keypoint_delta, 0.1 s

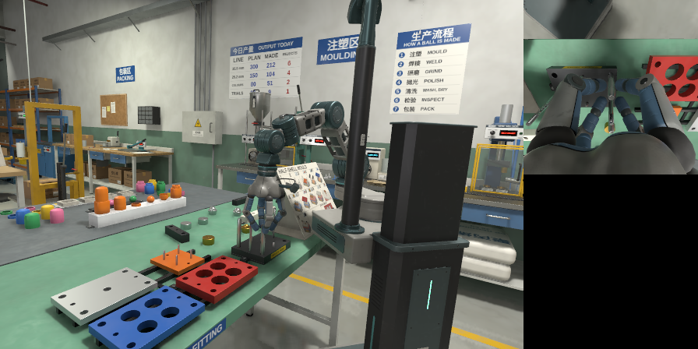R 19 288 866, -1 100 0, -98 -1 -21, 28, tips 0 -23 157, 24 0 158, 0 24 157, -23 0 158. Base. Camera 1207, 1 15 99, 100 -5 0

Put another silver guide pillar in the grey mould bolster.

R498454504505500501496500499t500500500i500500500m500500500r500500500 B500500500
